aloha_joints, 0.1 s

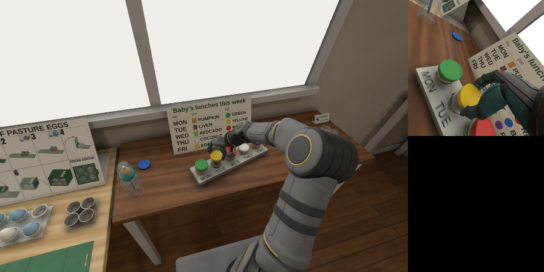R joints 51 32 40 107 21 27 -73, 516 -42 90, 0 0 -100, 80 60 0, 50, tips 14 9 105, 20 72 105, 6 72 105. Torso joints 501. Base. Camera 20 139 698, 71 -17 -69, -24 -97 0
[0.887, 0.558, 0.705, 1.862, 0.374, 0.479, -1.274, 0.62, 0.014, 0.009, 0.105, 0.020, 0.072, 0.105, 0.006, 0.072, 0.105, 0.501, 0.000, 0.000, 0.000]

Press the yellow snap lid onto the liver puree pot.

[0.886, 0.574, 0.703, 1.866, 0.372, 0.463, -1.282, 0.43, 0.018, 0.053, 0.089, 0.018, 0.046, 0.100, 0.006, 0.050, 0.099, 0.501, 0.000, 0.000, 0.000]
